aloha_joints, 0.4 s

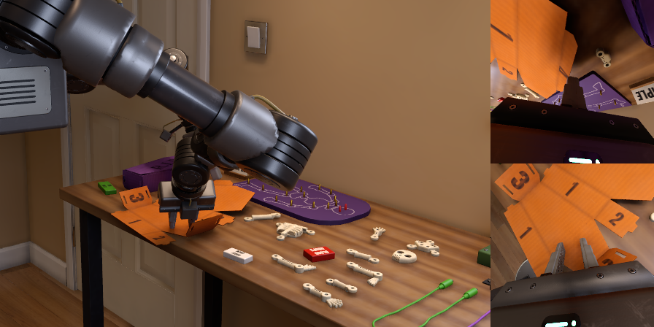R joints 56 27 -91 106 -37 -33 -104, 449 -7 817, 25 55 -80, 91 -41 0, 30. L joints 59 20 -55 62 -72 -23 56, 645 140 853, 20 -36 -91, 84 54 -2, 0. Torso joints 788. Base. Camera -293 -1142 1328, 60 75 -27, 79 -62 3
[1.026, 0.352, -0.962, 1.087, -1.250, -0.404, 0.973, 0.00, 0.971, 0.469, -1.594, 1.853, -0.641, -0.575, -1.819, 0.27, 0.788, 0.000, 0.000, 0.000]

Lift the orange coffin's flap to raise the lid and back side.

[1.010, 0.384, -0.957, 1.267, -1.283, -0.501, 1.085, 0.00, 0.962, 0.458, -1.602, 1.823, -0.639, -0.570, -1.829, 0.27, 0.787, 0.000, 0.000, 0.000]
